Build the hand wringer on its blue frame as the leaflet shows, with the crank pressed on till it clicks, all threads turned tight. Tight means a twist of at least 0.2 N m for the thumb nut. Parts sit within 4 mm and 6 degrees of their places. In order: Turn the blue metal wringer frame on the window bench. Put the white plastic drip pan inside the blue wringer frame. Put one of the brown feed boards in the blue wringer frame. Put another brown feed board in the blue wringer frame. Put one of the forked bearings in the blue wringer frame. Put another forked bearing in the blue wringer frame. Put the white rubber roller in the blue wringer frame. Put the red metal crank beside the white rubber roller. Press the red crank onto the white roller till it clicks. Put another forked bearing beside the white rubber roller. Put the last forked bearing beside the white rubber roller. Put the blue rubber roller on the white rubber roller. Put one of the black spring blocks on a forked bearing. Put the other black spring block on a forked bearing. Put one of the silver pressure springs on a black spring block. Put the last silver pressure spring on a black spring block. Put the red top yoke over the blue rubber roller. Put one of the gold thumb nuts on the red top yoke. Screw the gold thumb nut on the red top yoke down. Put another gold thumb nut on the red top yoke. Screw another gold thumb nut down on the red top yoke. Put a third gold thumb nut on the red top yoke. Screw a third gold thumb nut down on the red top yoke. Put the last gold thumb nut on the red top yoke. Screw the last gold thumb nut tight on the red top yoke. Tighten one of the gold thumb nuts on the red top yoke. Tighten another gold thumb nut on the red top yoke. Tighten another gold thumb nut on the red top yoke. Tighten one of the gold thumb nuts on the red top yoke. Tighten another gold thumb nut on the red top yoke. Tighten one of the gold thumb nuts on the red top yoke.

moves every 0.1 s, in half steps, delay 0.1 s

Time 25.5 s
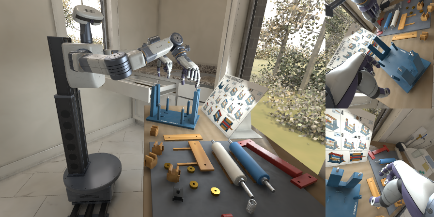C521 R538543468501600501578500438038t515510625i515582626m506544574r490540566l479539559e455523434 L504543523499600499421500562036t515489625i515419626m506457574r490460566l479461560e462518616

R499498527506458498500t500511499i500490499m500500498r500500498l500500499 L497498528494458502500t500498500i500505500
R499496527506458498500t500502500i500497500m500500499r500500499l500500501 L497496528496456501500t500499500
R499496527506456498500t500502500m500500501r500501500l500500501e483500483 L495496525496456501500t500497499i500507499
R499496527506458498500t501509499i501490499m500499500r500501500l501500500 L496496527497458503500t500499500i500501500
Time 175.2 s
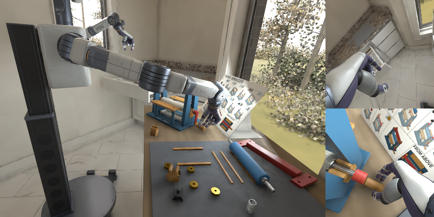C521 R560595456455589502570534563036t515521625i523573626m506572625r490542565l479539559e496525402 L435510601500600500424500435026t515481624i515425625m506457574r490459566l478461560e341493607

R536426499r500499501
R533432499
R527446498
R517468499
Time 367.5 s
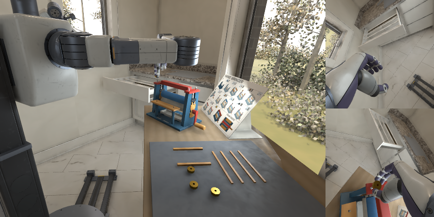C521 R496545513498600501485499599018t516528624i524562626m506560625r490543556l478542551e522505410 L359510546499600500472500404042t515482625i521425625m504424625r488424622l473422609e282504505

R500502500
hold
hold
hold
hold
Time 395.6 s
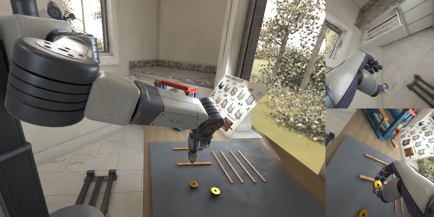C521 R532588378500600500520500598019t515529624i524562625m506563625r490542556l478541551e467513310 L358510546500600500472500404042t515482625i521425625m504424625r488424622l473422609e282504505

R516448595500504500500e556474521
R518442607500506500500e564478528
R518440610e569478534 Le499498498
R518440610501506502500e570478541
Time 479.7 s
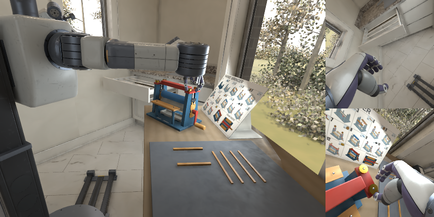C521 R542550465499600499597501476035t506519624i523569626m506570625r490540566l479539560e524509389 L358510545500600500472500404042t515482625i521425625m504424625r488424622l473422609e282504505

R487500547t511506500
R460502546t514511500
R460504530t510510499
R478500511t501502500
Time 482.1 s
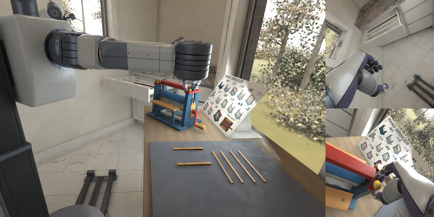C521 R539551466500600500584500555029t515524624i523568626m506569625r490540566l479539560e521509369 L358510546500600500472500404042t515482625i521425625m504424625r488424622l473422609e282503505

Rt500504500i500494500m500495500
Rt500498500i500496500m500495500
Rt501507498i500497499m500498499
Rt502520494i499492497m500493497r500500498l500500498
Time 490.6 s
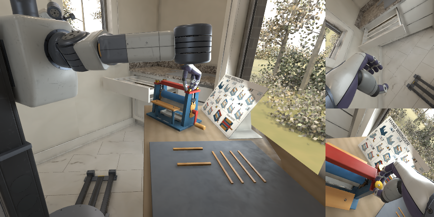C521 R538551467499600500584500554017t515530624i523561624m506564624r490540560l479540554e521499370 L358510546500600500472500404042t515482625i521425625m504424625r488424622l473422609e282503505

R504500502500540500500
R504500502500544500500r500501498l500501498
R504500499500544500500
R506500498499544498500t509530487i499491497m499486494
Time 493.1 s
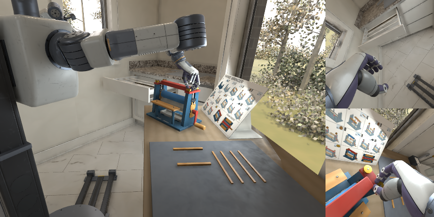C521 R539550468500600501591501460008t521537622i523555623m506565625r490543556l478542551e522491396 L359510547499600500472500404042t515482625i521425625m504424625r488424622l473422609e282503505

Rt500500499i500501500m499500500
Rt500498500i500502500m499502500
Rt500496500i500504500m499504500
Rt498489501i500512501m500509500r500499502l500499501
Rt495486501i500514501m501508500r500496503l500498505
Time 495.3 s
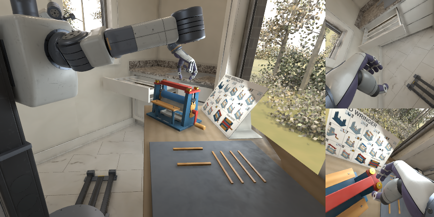C521 R532538478500600500599500487036t515521624i523572625m506572625r490540566l478539560e521486399 L358510546499600500472500404042t515482625i521425625m504424625r488424622l473422609e282503505

R469506554500456500500
R469506554500458500500
R469506554500458500500e495494522
R470506555500456500500e495494519
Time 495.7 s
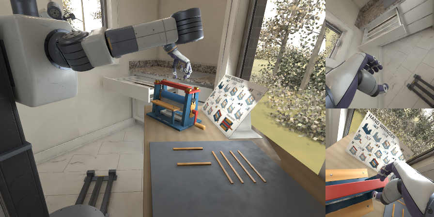C521 R527539488500600499599501515036t515521624i523572625m506572625r490540566l478539560e520486403 L358510546500600500472500404042t515482625i521425625m504424625r488424622l473422609e282503505

R469508554500456500500e495496519
R469506554503456500500
R468506555503458500500
R468506555500458500500
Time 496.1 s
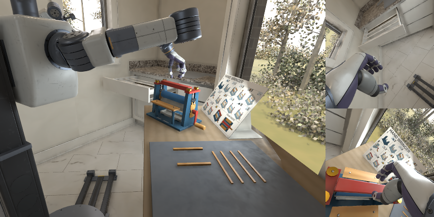C521 R521540499500600500590500543036t515521624i523572625m506572625r490540566l478539560e519486407 L358510546500600500472500404042t515482625i521425625m504424625r488424622l473422609e282503505

R469508554500458500500
R470506555500456500500
R470506555503456500500
R469506554503456500500e493502526
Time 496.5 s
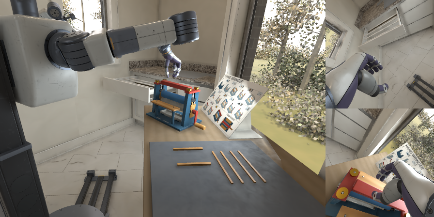C521 R515542509500600499575500567036t515521624i523572625m506572625r490540566l478539560e518487412 L358510546500600500472500404042t515482625i521425625m504424625r488424622l473422609e282503505

R469508554501458502500
R471506553500458500500
R473506548500462500500
R478504539502470499500
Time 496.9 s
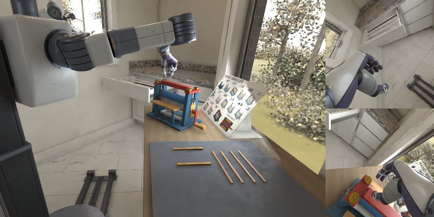C521 R509543519500600499554501584036t515521624i523572625m506572625r490540566l478539560e517488418 L358510546500600500472500404042t515482625i521425625m504424625r488424622l473422609e282503505

R486502527503478500500
R493500514
hold
R498500501500500500500
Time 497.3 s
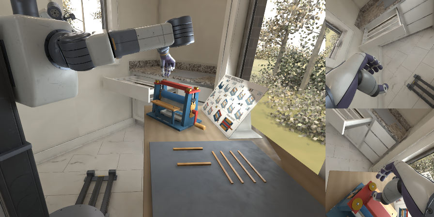C521 R507543523500600500545500589036t515521624i523572625m506572625r490540566l478539560e516489420 L358510546500600500472500404042t515482625i521425625m504424625r488424622l473422609e282503505

hold
hold
R500512500
R499524498499498498500
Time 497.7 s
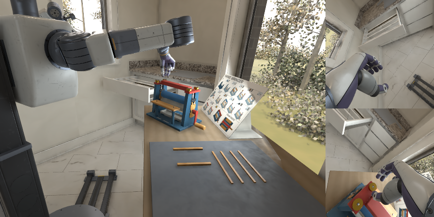C521 R507544523500600500545500589036t515521624i523572625m506572625r490540566l478539560e516489420 L358510546500600500472500404042t515482625i521425625m504424625r488424622l473422609e282503505

R499530498
R498526501
R498524501
R500522500e500502503
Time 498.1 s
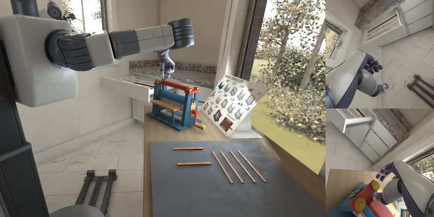C521 R507549523501600499545500590036t515521624i523572625m506572625r490540566l478539560e517491421 L358510546500600500472500404042t515482625i521425625m504424625r488424622l473422609e282503505

R500514500
hold
hold
hold
R500500500501500502500t500512500i500489500m500488500
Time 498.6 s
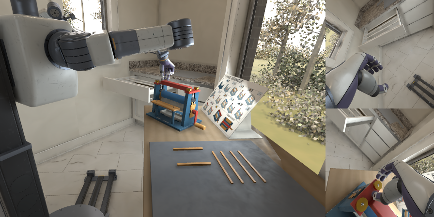C521 R507551523501600499545500589036t515521624i523572625m506572625r490540566l478539560e517491421 L358510546500600500472500404042t515482625i521425625m504424625r488424622l473422609e282503505

Rt501508498i500497499m500497499l501500499
R500500500t500503500i500497500m500497500l501500500
Ri500496500m500495500
Rt500498501i500497501m500496501
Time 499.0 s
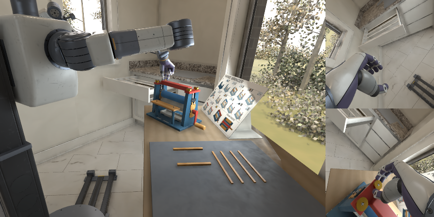C521 R507551523500600500545500589024t515526624i523566625m506566625r490540566l479539559e517491421 L358510546500600500472500404042t515482625i521425625m504424625r488424622l473422609e282503505

R500500503i500495500m500495500
Rt501509498i500497499m500497498
Rt501517496i499494498m499494497r500500497l500500498
Rt501518495i499494498m499494497
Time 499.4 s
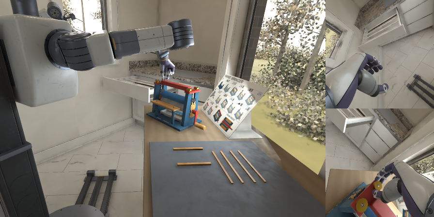C521 R507551523500600500545500590020t515527624i524562625m506562625r490540565l479539559e517491421 L359510546500600500472500404042t515482625i521425625m504424625r488424622l473422609e282503505

R500498500500502500500t502519494i499492497m499492496r500500497l501500497
R501498502500514500500t503522493i499490497m500490496r500500497l501501497
R501498502500528500500
R500498503502538499500t503525492i498488496m500488496r500500497l500500498
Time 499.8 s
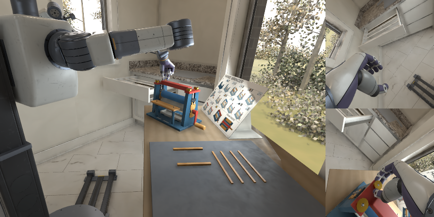C521 R507551523500600500551500586018t514529624i524562625m506562625r490540561l479540555e516491422 L359510546500600500472500404042t515482625i521425625m504424625r488424622l473422609e282503505

R501498502502542499500t505528489i498487495m499487494r500500497l500500498
R501500502500542500500t506531487i497486494m499485493l500500498
R501500502500540500500t507532487i497486495r500501497l500501498
R501500502500540500500l500501498e481488531
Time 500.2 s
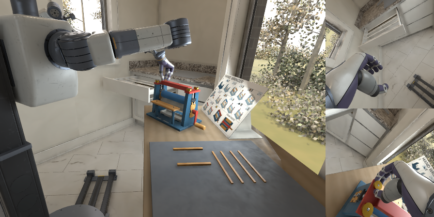C521 R507551523500600500572500570017t512529624i523561625m506562625r490541558l479540553e514490427 L358510546500600500472500404042t515482625i521425625m504424625r488424622l473422609e282503505

R501500502500540500500t508531487
R501500502500540500500
R501500502498540501500r499501499l500501499
R501500502497542500500
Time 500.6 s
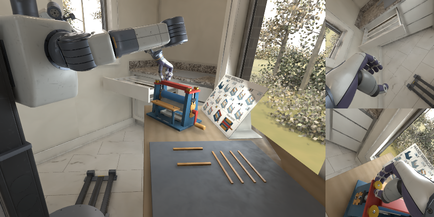C521 R507551523500600501587500549017t512529624i523561625m506562625r490541557l478541551e511489432 L358510546500600500472500404042t515482625i521425625m504424625r488424622l473422609e282503505

R503500500497542500500t510531488r500501499
R502500499499540498500
R502500496500540500500t505529489i498489496r500501500e479496531
R502500496500540500500
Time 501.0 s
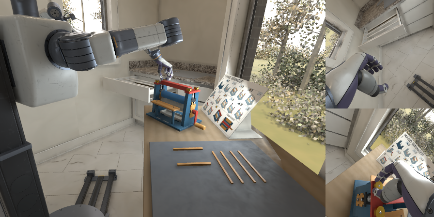C521 R507551524500600500597500525016t516530624i523559625m506563625r490542556l478541551e507489438 L358510546500600500472500404042t515482625i521425625m504424625r488424622l473422609e282503505

R502500496500540500500
R502500496500540500500t503528489i498490496
R502500496500542500500
R503500495498542501500t505526490
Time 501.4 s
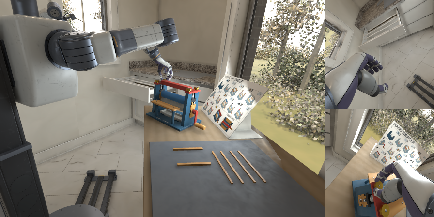C521 R507551524500600501600500500016t514530624i523559624m506564625r490543556l478541551e503489444 L358510546500600500472500404042t515482625i521425625m504424625r488424622l473422609e282503505

R503500495498538501500
R502500493498526501500t507527489
hold
hold
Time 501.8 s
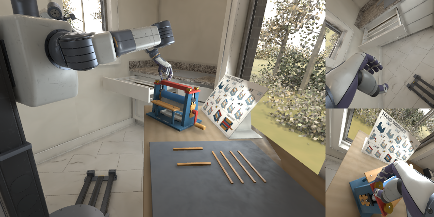C521 R507551524500600500598500482016t513530624i523558624m506564625r490543556l478541551e500491447 L358510546500600500472500404042t515482625i521425625m504424625r488424622l473422609e282503505

Rt508529489m499482492
hold
R501500494499508498500
R501500494500518500500
R501500494500526500500e484500516
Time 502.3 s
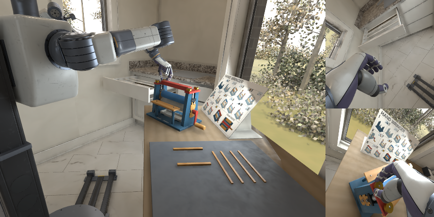C521 R507551524501600500598500478016t513530624i523558624m507564625r490543556l478541551e499491449 L358510546500600500472500404042t515482625i521425625m504424625r488424622l473422609e282503505

R502500493498530501500
R499500493498524501500
hold
R499500493500506500500t510528489i499493497
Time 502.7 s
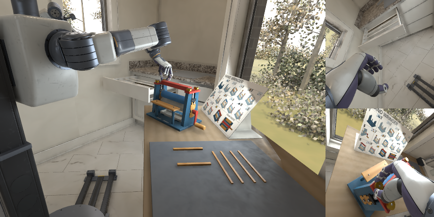C521 R508550524500600500593500465016t512530624i523558624m507564625r490543556l478541551e496491451 L359510546500600500472500404042t515482625i521425625m504424625r488424622l473422609e282503505

hold
hold
R499500493498510501500
R499500493498520501500
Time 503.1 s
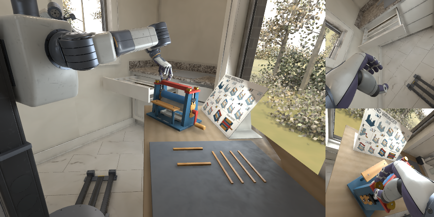C521 R508550524500600500593500463016t513529624i523558624m507564625r490543556l478541551e496491452 L358510546500600500472500404042t515482625i521425625m504424625r488424622l473422609e282503505

R499500493498526501500
R499500493500526500500t511529489m498481491
hold
hold
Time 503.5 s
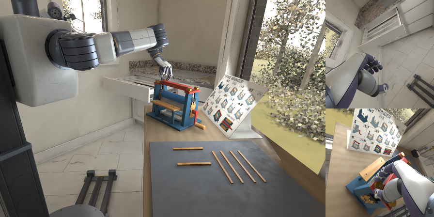C521 R508550524501600500587500450016t513529624i523557624m507564626r490543556l478541551e493493454 L359510546499600500472500404042t515482625i521425625m504424625r488424622l473422609e282503505

hold
Rt506515496i499497499m499490496
Rt500501500i499500500m500499500
Rt500498500i500502500m500502500
Rt500496500i500504500m500504500
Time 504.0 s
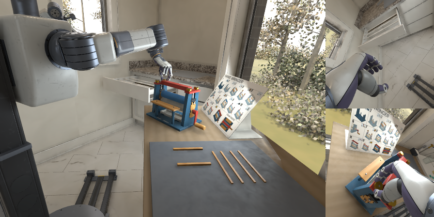C521 R508550523501600500586500449020t512527624i524560624m507565626r490543556l478541551e493493454 L359510546500600500472500404042t515482625i521425625m504424625r488424622l473422609e282503505

Rt501492499i500510500m500509499r500499502l500499501
Rt502493500i500512501m500507500r500499504l501497503
Rt502496500m499504500l501498505
Rt502500500i500504500m499500500r500499506
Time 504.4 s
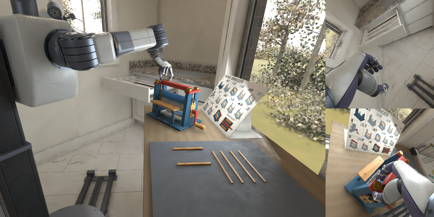C521 R508550523500600500586500449038t514520624i524572625m507573625r490542559l479539554e493493454 L358510546500600500472500404042t515482625i521425625m504424625r488424622l473422609e282503505

Rr500499505l500500502
Rr500499505l500500502
Ri500500501r500500502
Rr500500502l500500502
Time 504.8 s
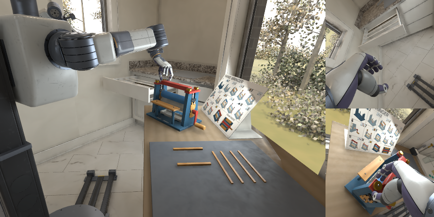C521 R508550523500600500586500449037t515521624i524573625m506573625r490541565l478539557e493493454 L358510546500600500472500404042t515482625i521425625m504424625r488424622l473422609e282503505

hold
R500500500500496500500l501500502
R501500502500464500500
R501500502500430500500e543476452
R502500499500406500500
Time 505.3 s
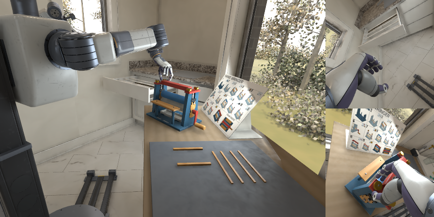C521 R508551524500600500592500461037t515521624i524572626m506573625r490541566l479539559e497491450 L358510546500600500472500404042t515482625i521425625m504424625r488424622l473422609e282503505

R500498497500400500500
R499498498500400500500e557484425
R497498500500400500500
R500500500501400502500
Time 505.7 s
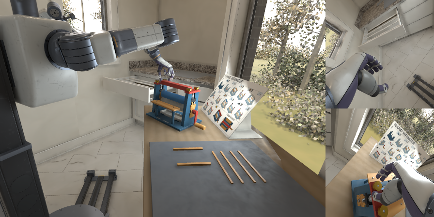C521 R508551523500600500597500524037t515521624i524572626m506573625r490541566l479539559e508488437 L359510546500600500472500404042t515482625i521425625m504424625r488424622l473422609e282503505

R500500500501400502500e549510418
R502500499501400502500
R502500499500406500500
R503500500502436499500
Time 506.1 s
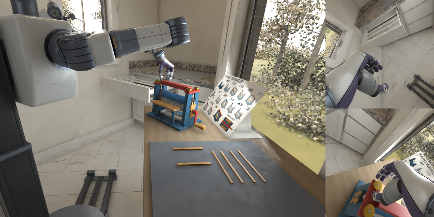C521 R507550523500600500562500578037t515521624i524572626m506573625r490541566l479539559e516491423 L359510546500600500472500404042t515482625i521425625m504424625r488424622l473422609e282503505

R501500502
hold
Rt499501501
hold
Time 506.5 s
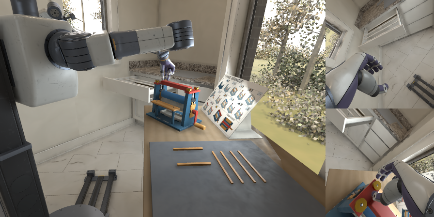C521 R508550523501600500545499589037t515521624i524572626m506573625r490541566l479539559e517492421 L358510546500600500472500404042t515482625i521425625m504424625r488424622l473422609e282503505

hold
R500502500498500501500t500511500i500488500m500488500
R496502501t500506499i500496499m500498499r500500499
Rt501516496i499491498m500493498r500500497l500500498
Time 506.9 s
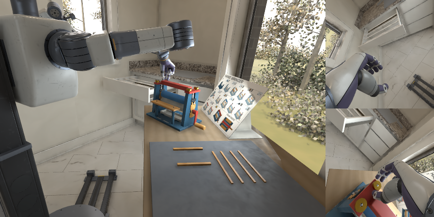C521 R507551523500600500545500589024t515527625i524565626m506566625r490541566l479539559e517492421 L358510546500600500472500404042t515482625i521425625m504424625r488424622l473422609e282503505

Rt503526491i498489496m500490496l500500497
Rt504531488i498485496m499486495r500500497
Ri498486495r500500497l501501497
Rt505530488i498485495m500489496r500500497
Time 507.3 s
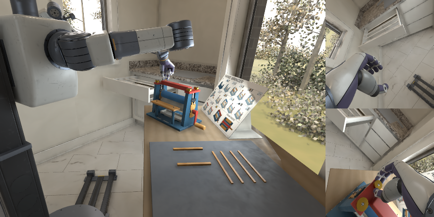C521 R507551523500600499545500589017t514530624i523563625m505563624r490540562l479539556e517492421 L358510546500600500472500404042t515482625i521425625m504424625r488424622l473422609e282503505

Rr500500497l501501498
Rr500500497l500500498
R500500503501502502500l500500498
R501500504501516502500t505531487m499489495r500501497l500500498e493488511
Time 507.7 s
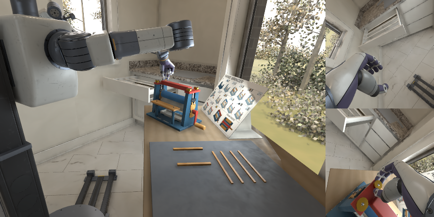C521 R507551523500600500546500589017t514530624i524563625m506563624r491540559l479540553e517492421 L358510546500600500472500404042t515482625i521425625m504424625r488424622l473422609e282503505

R501500504500530500500
R501498504499540498500
R503500503500542500500r499501499l500501499
R503500503500542500500
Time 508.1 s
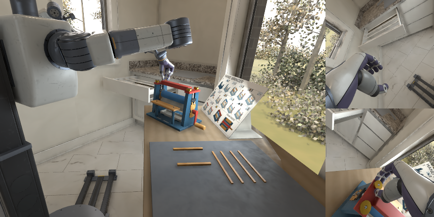C521 R507551523500600500563500577017t510531624i524562625m506563624r490541557l479540552e515490425 L358510546500600500472500404042t515482625i521425625m504424625r488424622l473422609e282503505

R503500503500542500500
R503500503499544498500t511531487r500501499l500501500
R504500502500544500500
R504500502500544500500t515530488m500488495r500501499e478488533
